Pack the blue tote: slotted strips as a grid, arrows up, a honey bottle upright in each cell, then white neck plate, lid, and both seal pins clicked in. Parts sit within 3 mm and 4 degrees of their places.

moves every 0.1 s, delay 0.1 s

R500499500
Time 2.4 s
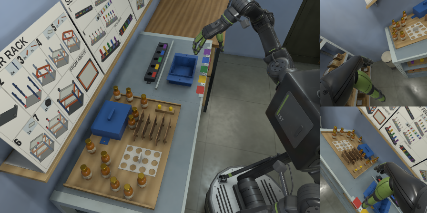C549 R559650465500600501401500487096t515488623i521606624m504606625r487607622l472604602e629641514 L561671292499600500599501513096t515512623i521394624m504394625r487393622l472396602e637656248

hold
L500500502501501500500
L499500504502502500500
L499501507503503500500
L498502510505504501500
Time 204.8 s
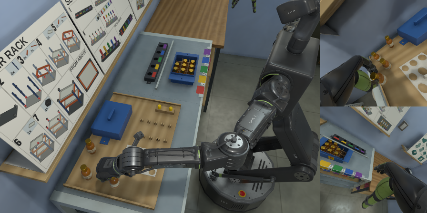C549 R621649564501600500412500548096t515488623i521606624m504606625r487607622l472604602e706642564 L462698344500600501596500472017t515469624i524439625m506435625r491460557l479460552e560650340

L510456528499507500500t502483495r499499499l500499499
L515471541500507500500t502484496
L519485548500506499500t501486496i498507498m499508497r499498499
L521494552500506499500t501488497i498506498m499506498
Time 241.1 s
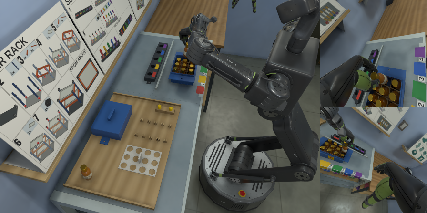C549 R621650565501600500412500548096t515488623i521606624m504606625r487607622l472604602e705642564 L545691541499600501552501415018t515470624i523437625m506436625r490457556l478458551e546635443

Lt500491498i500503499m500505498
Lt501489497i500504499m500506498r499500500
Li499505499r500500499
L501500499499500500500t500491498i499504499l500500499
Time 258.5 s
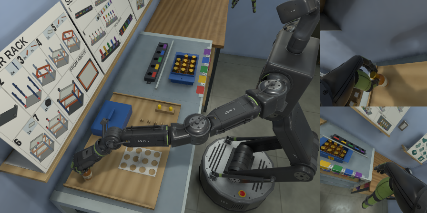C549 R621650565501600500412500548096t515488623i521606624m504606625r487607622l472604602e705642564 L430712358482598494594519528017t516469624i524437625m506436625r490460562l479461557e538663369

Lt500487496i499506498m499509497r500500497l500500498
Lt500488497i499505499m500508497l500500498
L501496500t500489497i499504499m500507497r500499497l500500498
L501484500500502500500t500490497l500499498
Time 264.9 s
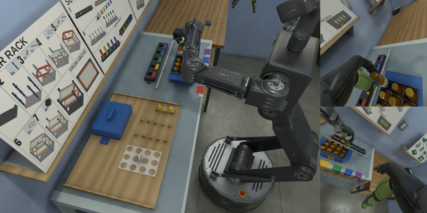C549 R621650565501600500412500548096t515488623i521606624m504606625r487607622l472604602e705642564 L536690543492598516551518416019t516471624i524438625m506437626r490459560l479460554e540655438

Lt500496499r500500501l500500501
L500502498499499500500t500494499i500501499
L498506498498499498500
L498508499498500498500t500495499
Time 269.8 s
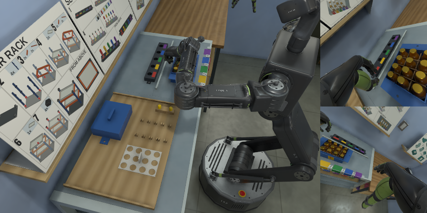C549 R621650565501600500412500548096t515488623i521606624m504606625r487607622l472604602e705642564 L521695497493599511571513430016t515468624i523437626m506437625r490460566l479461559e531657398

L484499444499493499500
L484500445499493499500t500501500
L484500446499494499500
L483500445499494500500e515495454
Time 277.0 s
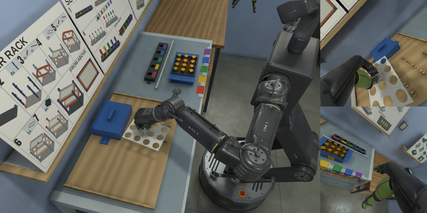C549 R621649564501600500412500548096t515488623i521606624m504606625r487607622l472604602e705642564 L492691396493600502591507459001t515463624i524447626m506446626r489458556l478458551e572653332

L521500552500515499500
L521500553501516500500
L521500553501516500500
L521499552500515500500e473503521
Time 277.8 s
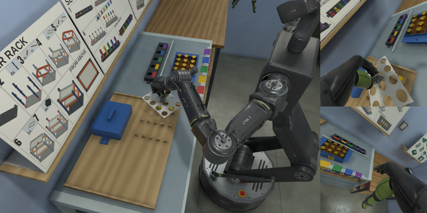C549 R621650565501600500412500548096t515488623i521606624m504606625r487607622l472604602e705642564 L511691444495600505561507421001t515463624i524447626m506446626r489458556l478458551e548658352

L521499551500515500500e474502539
L521499551500515500500
L521499551501515500500
L521499552501515500500
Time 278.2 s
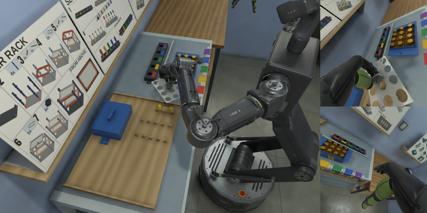C549 R621650565501600500412500548096t515488623i521606624m504606625r487607622l472604602e705642564 L518691464496600505545506411001t515463624i524447626m506446626r489458556l478458551e540659365

L521499551501515500500
L521498551501516500500e488501547
L521498551501515500500e490498549
L521499551501515500500
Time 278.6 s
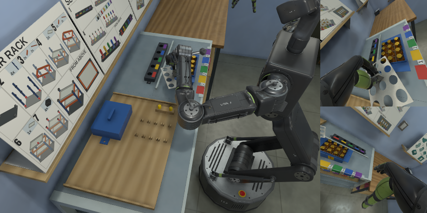C549 R621650565501600500412500548096t515488623i521606624m504606625r487607622l472604602e705642564 L527691487498600506523507403001t515463624i524447626m506446626r489458556l478458551e533660385

L522500550501515500500
L522498550501513500500
L521500549501512500500
L519504546501513501500
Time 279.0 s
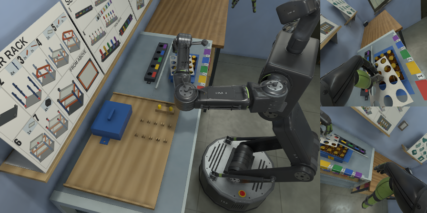C549 R621650565501600500412500548096t515488623i521606624m504606625r487607622l472604602e705642564 L536691510499600507502507400001t515463624i524447626m506446626r489458556l478458551e531660408

L516507539501514501500
L510511523501511500500
L504512507501506500500
L500509499e501504500
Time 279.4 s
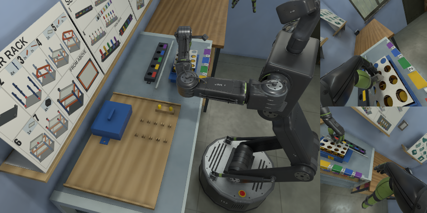C549 R621650565501600500412500548096t515488623i521606624m504606625r487607622l472604602e705642564 L543695527500600506483506402001t515463624i524447626m506446626r489458556l478458551e535663425

L500503498501501500500e500499500
hold
hold
hold
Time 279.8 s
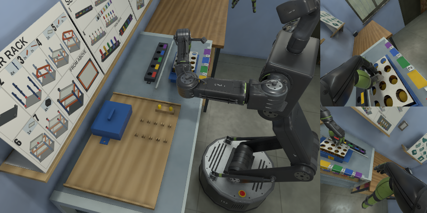C549 R621650565501600500412500548096t515488623i521606624m504606625r487607622l472604602e705642564 L543697527500600507480507402001t515463624i524447626m506446626r489458556l478458551e535664425

hold
L500499498
hold
L500499498
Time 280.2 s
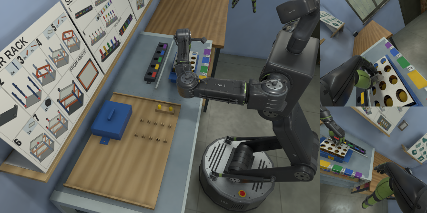C549 R621650565501600500412500548096t515488623i521606624m504606625r487607622l472604602e705642564 L543697527500600507480507402001t515463624i524447626m506446626r489458556l478458551e535664425

L501499496
hold
hold
Lt502488496r500499500
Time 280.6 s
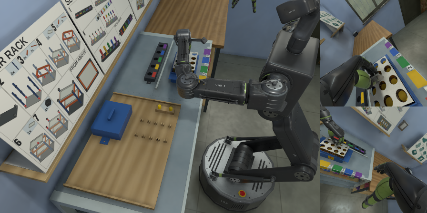C549 R621650565501600500412500548096t515488623i521606624m504606625r487607622l472604602e705642564 L543697526500600507480507402001t515463624i524447626m506446626r489458556l478458551e535664424

hold
hold
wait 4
L499503498
L497506498501500501500
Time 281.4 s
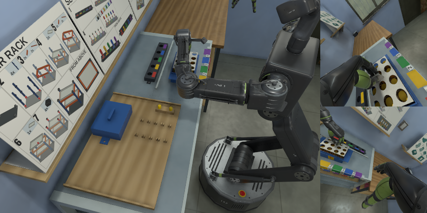C549 R621650565501600500412500548096t515488623i521606624m504606625r487607622l472604602e705642564 L543697526500600507480507402001t516463624i524447626m506446626r490457556l478458551e535664424

L498508498
L500507498500501500500
L500507498
L500506499500500500500
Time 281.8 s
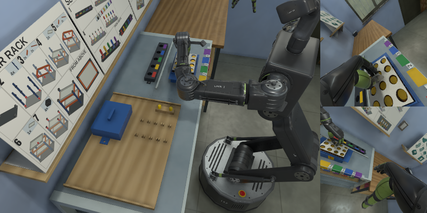C549 R621650565501600500412500548096t515488623i521606624m504606625r487607622l472604602e705642564 L542701526500600508479507402001t516463624i524447626m506446626r490457556l478458551e535666424

L500504499
hold
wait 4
L501498499
hold
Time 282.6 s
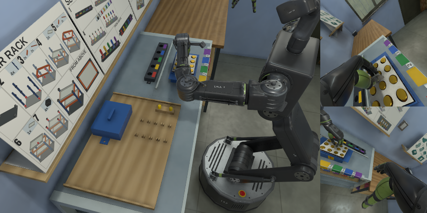C549 R621650565501600500412500548096t515488623i521606624m504606625r487607622l472604602e705642564 L542703526500600508480507402001t516463624i524447626m506446626r490457556l478458551e535667424

hold
hold
L501501499
L501503499500501501500
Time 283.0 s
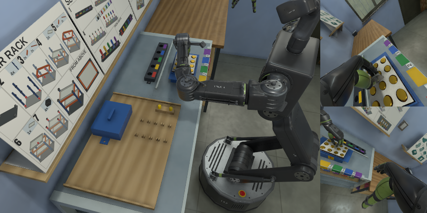C549 R621650565501600500412500548096t515488623i521606624m504606625r487607622l472604602e705642564 L542703526500600508480507402001t516463624i524447626m506446626r490457556l478458551e535667424

L501505498
L500505498
L500505498
L500504499
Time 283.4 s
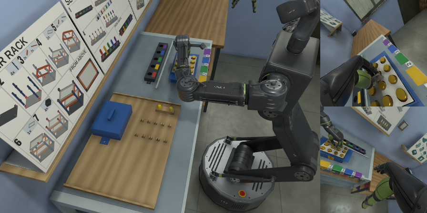C549 R621650565501600500412500548096t515488623i521606624m504606625r487607622l472604602e705642564 L542706526499600508479507403001t516463624i524447626m506446625r490457556l478458551e535668424

hold
hold
hold
Lt501494498i499503499m500503499
Lt499500500i500501500m500501500
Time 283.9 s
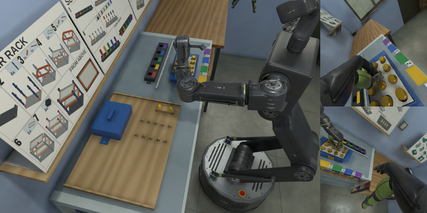C549 R621650565501600500412500548096t515488623i521606624m504606625r487607622l472604602e705642564 L542706526499600507479507403001t516463624i524447626m506446626r490457556l478458551e535669424

Lt500502500i500498500m500498500
Lt500504500i500496500m500496500
Lt500505499i501492499m500492499r500501502l500501501
Lt500504500i500493500r500500504l500501504
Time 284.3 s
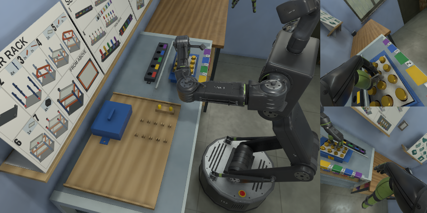C549 R621650565501600500412500548096t515488623i521606624m504606625r487607622l472604602e705642564 L542706526499600507479507403007t515466624i524444626m506443626r490457556l478458551e535669424

Lt500501500i500496500m500496500r500501504l500501503
Ll501501505
L500493498501499500500t500504500i499495500m500495500r500503504l501501504
L500483498501497500500r500502504l500500503
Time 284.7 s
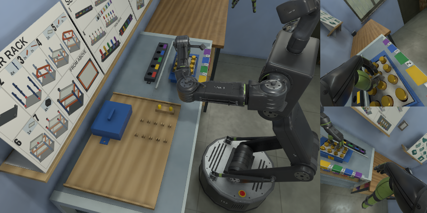C549 R621650565501600500412500548096t515488623i521606624m504606625r487607622l472604602e705642564 L542706526499600508479507403015t515468624i524438625m506438625r490458561l478460556e535669424

L494477492501493501500i500496500r500501504l500500502
L484478481502487502500m500499500
L473484470503484502500r500500502
L465491463503484501500l501500501e493496459
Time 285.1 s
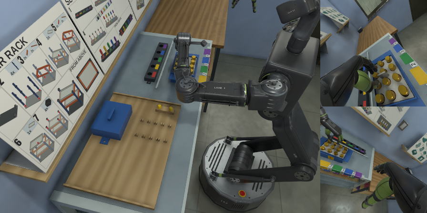C549 R621650565501600500412500548096t515488623i521606624m504606625r487607622l472604602e705642564 L537698521496599510492510401024t515473624i524434625m506433625r490460565l478460559e534665419

L462497459503485501500e495497457
L461500459503484501500l501501501
L461500459503483501500
L462499459502483501500
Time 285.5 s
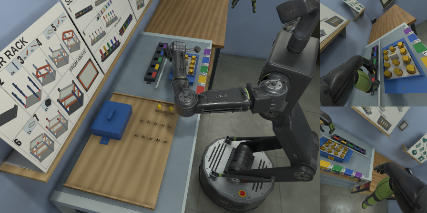C549 R621650565501600500412500548096t515488623i521606624m504606625r487607622l472604602e705643564 L520697504492599513516515402024t515473624i524434625m506434625r490460566l479461560e532664401

L461499458502483502500
L461499459503483502500
L461499459503483502500e507499467
L462500459503483501500e507497471
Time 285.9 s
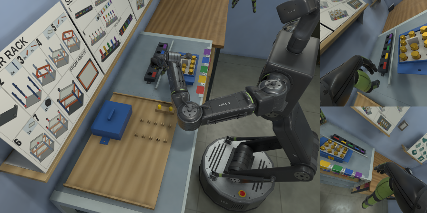C549 R621650565501600500412500548096t515488623i521606624m504606625r487607622l472604602e705643564 L501696484485598515543520412024t515473624i524434625m506434625r490460566l479461560e534665381

L461499459503483501500e508499473
L461499459503483502500e508501477
L461499459502483502500e508499479
L461500459502483502500e507500483
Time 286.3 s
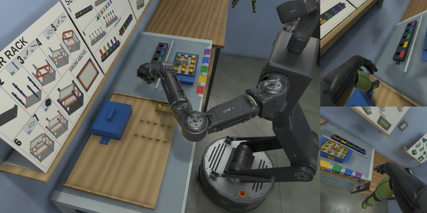C549 R621650565501600500412500548096t515488623i521606624m504606625r487607622l472604602e705643564 L487697469480597515561524424024t515473624i524434625m506434625r490460566l479461560e537664373

L461499459503483502500e507499484
L461499459503483502500
L462499460503483501500
L462500460503483501500
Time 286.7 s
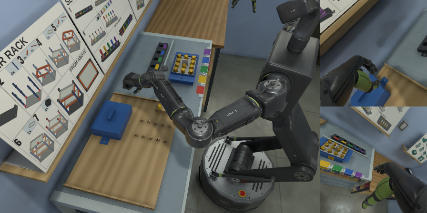C549 R621650565501600500412500548096t515488623i521606624m504606625r487607622l472604602e705643564 L469696451474596513577529443024t515473624i524434625m506434625r490460566l479461560e540664366

L461500460503484502500
L461502460502485502500
L467506465502485502500
L476509475503485502500
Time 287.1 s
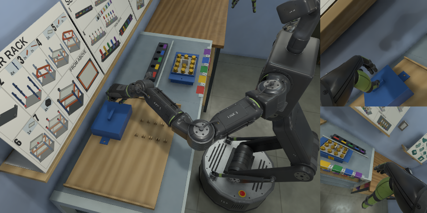C549 R621650565501600500412500548096t515488623i521606624m504606625r487607622l472604602e705643564 L451698432469595510588532466024t515473624i524434625m506434625r490460566l479461560e541665364

L486512486502487502500e499505504
L495515494501493501500e499504503
L500512498e500504501
L501507500500499500500e500503501
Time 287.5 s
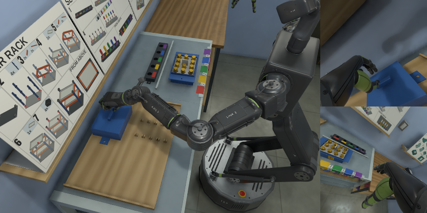C549 R621650565501600500412501548096t515488623i521606624m504606625r487607622l472604602e705643564 L447704429467594509591534478024t515473624i524434625m506434625r490460566l479461560e541668365

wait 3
L501499499
hold
L502499500
hold
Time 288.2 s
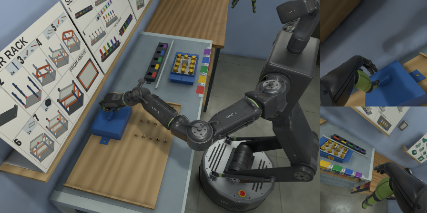C549 R621650565501600500412500548096t515488623i521606624m504606625r487607622l472604602e705643564 L447704429467594508591534478024t515473624i524434625m506434625r490460566l479461560e541668365

hold
hold
L501510500
L501520501
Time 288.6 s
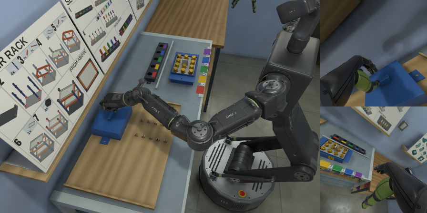C549 R621650565501600500412500548096t515488623i521606624m504606625r487607622l472604602e705643564 L447705429467594508591534478024t515473624i524434625m506434625r490460566l479461560e541668365

L501523501
L501520500
L501512500
hold
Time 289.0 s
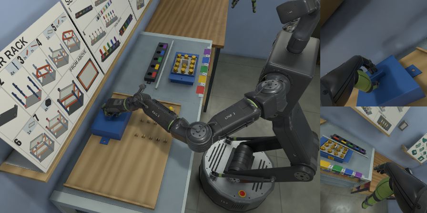C549 R621650565501600500412500548096t515488623i521606624m504606625r487607622l472604602e705643564 L447714430467594509591535478022t515471624i524434625m506434625r490460566l479461560e541671366

L501503499499500500500
Lt500499501i500505500m500505500
hold
Lt500499501i500506500m500505500
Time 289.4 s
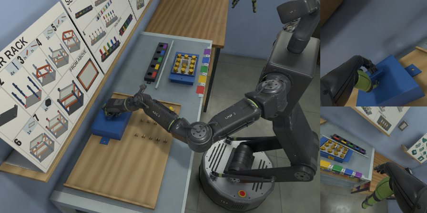C549 R621650565501600500412500548096t515488623i521606624m504606625r487607622l472604602e705643564 L448714429466594508591535478018t515469624i524436626m506435625r490460566l479461560e541672367

Lt500498501i499500500m500499500
Lt500497500
Lt500501500i499503499m500502499
Lt501488496i499511497m499510497r500499498l500499499
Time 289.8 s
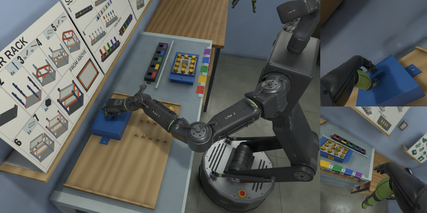C549 R621650565501600500412500548096t515488623i521606624m504606625r487607622l472604602e705643564 L448714430467594508591534478014t515465624i523436626m507435626r490460566l479461560e541672367

Lt503476489i498518494m499516493r500500497l500500497
Lt504466482i497521491m499519490l501500497
Lt504468483i497519492m499517491r500500497l501500497
Lt504470484m499517492r500500497l501499497
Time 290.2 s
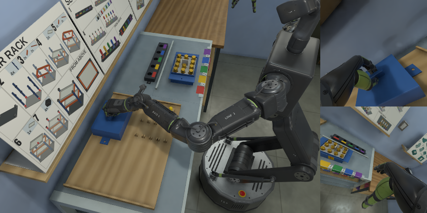C549 R621650565501600500412500548096t515488623i521606624m504606625r487607622l472604602e705643564 L448714429467594508591534478008t516463623i524440625m507439625r490460563l479461557e541672367

Lt503472486i496518493m498516493
Lt503474487i496517493m498515493r500500497l500500498
L501498500t502476490i497516494m498514494l500500498
L500487499t503478490i498515494m499513494r500499497l500500498
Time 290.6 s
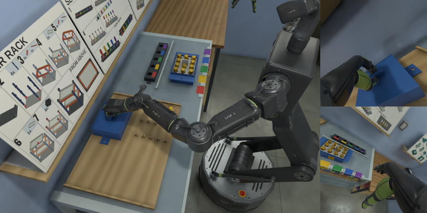C549 R621650565501600500412500548096t515488623i521606624m504606625r487607622l472604602e705643564 L448714430467594508591534478008t515463623i523439625m506439625r490460560l479460554e541672367

L500473499t503479491i498515495l500499498
L500456500t502479491i497512495m499511495r500499498
L502446499t502480492i498511496m500509496r500499498l500499499e498478496
L506442499t502481493i498510497m500508497l500499499
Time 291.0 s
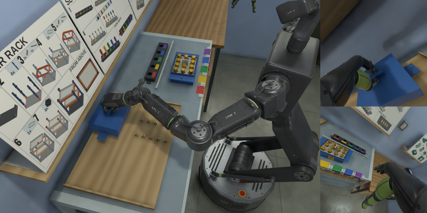C549 R620650565501600500412500548096t515488623i521606624m504606625r487607622l472604602e705643564 L448699429467594508591534478009t515465623i523441625m506440624r490459557l478459552e541666365

L513447499r500499499
L527461508i498509497r499498499
L540475519t502481493m499507497
L543487530t502483493i499508497m499506497
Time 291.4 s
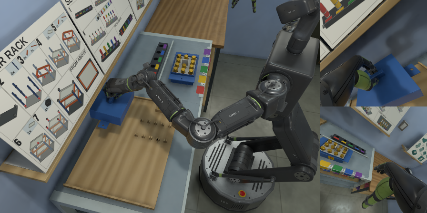C549 R621650565501600500412500548096t515488623i521606624m504606625r487607622l472604602e705643564 L456683432467594508591534478009t515465624i523441625m507440625r490458556l478458551e541661363

L542493537
L540498542e491500518
L539499542t503481493m500507497e490500521
L539499542t503479492i498510497m500508497e489501526
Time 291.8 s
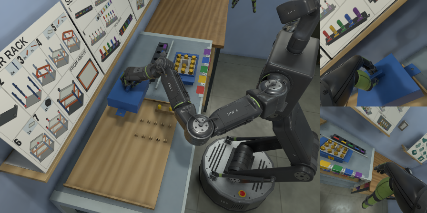C549 R621650565501600500412500548096t515488623i521606624m504606625r487607622l472604602e705643564 L473681448466594508591535478009t515465623i524441625m506440625r490457556l478458551e539661366

L539499541500500500500t503478491i498510496e489503529
Re502497498 L539498541t503477491i498512496m499509496e489502534
L539499541t503478492i498511496e490502537
L539499541t503479492e491501542
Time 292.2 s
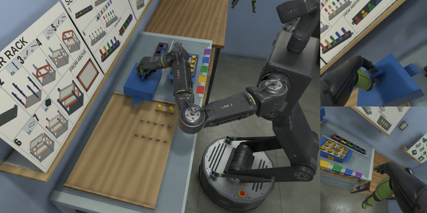C549 R621650565501600500412501548096t515488623i521606624m504606625r487607622l472604602e705642564 L489681466466594508591535478009t515465623i524441625m506440625r490457556l478458551e535662379

L539498540t502480492e493500544
L539498540500499500500t502481493i499510497m500508497e495498546
L539498540t502482494
L538499540t502483494m500507498
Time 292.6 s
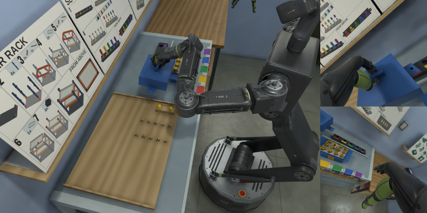C549 R621650565501600500412500548096t515488623i521606624m504606625r487607622l472604602e705642564 L507681486465594508591535479009t515465624i524441626m506440625r490457556l478458551e531662403

L538499540t502483494i498509497
L538498540t502485495i498507498m500505498
L538498540t502487496i498506498e512494549
L539499540t502488496i499506498m500504498e515481549
